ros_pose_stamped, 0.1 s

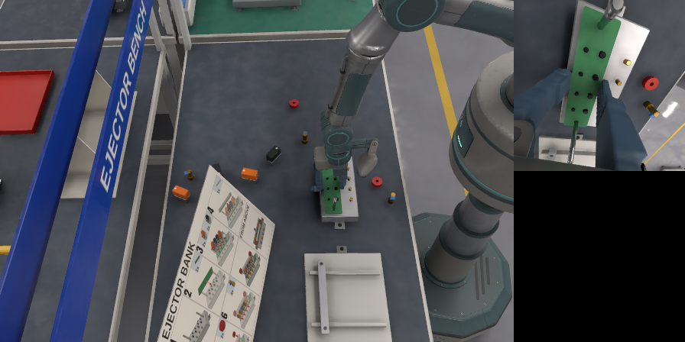R 465 130 49, -11 -1 -99, -98 -16 11, 45. Base. Camera 490 889 1227, 15 -54 -83, -98 -18 -6
pose: {position: {x: 0.4652, y: 0.1299, z: 0.0488}, orientation: {x: 0.761, y: -0.646, z: -0.038, w: 0.041}}
gripper: {position: 0.0454}
base: {forward: 0.0000, left: 0.0000, turn_left: 0.000}

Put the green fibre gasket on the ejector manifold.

pose: {position: {x: 0.4653, y: 0.1297, z: 0.0485}, orientation: {x: 0.762, y: -0.645, z: -0.039, w: 0.041}}
gripper: {position: 0.0547}
base: {forward: 0.0000, left: -0.0001, turn_left: 0.000}
